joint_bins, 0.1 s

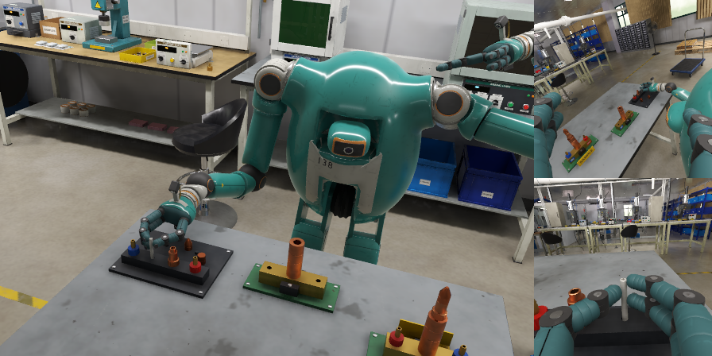R joints 11 7 16 115 -155 32 -105, 557 -338 71, 99 0 -10, 0 -100 0, 4, tips 0 -10 142, 12 12 145, -12 11 144. L joints 40 75 90 144 -39 93 -64, 132 241 450, 67 -72 -19, -73 -59 -34, 126, tips 0 75 145, 12 -74 147, -12 -74 147. Torso joints 468. Base. Camera 1267 120 681, -85 -25 -47, -31 95 6

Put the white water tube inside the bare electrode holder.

128 128 128 128 128 128 128 41 128 127 129 128 128 128 128 128 128 128 128 128 128 128 128 128 255 128 128 128 128 128 128 128 128 128 128 128 128 128
